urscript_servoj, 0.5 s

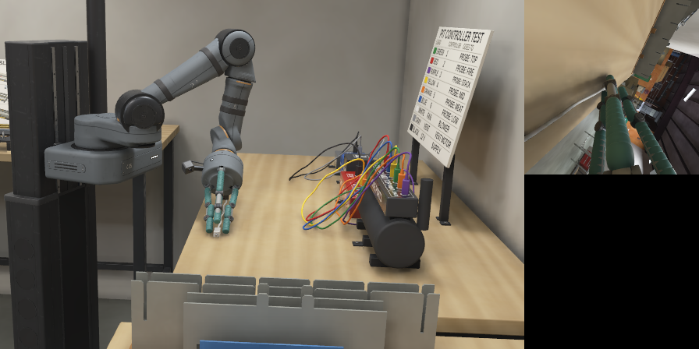R joints 20 -61 49 143 -94 66 26, 462 -147 883, 29 -81 -50, 90 5 44, 28. Torso joints 727. Base. Camera 1033 -1457 1347, -33 92 -23, 94 34 3
servoj([0.3492, -1.0685, 0.8546, 2.5035, -1.6378, 1.1468, 0.4617])
rq_move(200)
set_torso([0.727])
set_base([0.000, 0.000, 0.0000])

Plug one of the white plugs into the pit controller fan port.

servoj([0.3487, -1.0667, 0.8679, 2.4925, -1.6402, 1.1503, 0.4637])
rq_move(220)
set_base([0.000, 0.000, 0.0001])
